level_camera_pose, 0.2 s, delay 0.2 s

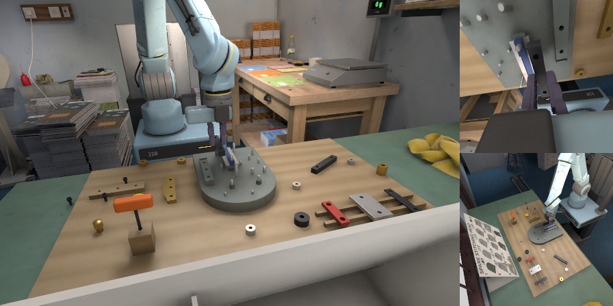R -33 250 584, 0 100 -1, -97 0 -23, 15. Camera 349, -2 44 90, 100 4 0
R492562396500600499403500477015

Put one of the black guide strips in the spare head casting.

R492564396500600499403500477000
